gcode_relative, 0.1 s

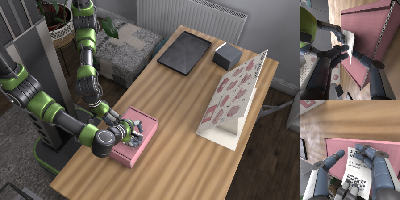R 527 -47 900, 23 47 -85, 12 -88 -45, 24, tips 0 -22 145, 12 20 147, -12 18 146. L 440 -60 909, 81 -1 -59, -59 0 -81, 6, tips 0 12 145, 12 -10 146, -12 -10 146. Base. Camera 818 -521 1900, -28 53 -80, 87 50 3

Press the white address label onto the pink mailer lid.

T1 G91 G1 X-1.8 Y-0.7 Z7.0 A0.0 B0.0 C0.0 S27.6
T1 M100 (middle) 0.0 0.0 1.0
T2 G91 G1 X-11.9 Y-0.4 Z3.5 A0.0 B0.0 C0.0 S16.4
T2 M100 (thumb) 0.0 1.3 1.0
